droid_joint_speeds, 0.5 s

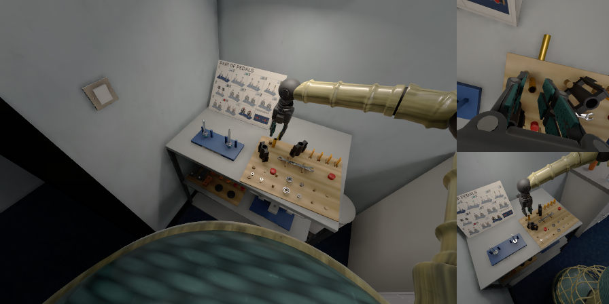R joints 100 30 70 94 98 75 -103, 785 -64 100, -1 -1 -100, -26 -96 1, 32. Torso joints 659. Camera 125 19 683, 62 16 -76, 25 -97 0

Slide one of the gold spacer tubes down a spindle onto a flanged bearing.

[-0.06, -0.01, -0.04, -0.02, -0.05, -0.07, 0.00, 0.71, 0.000]
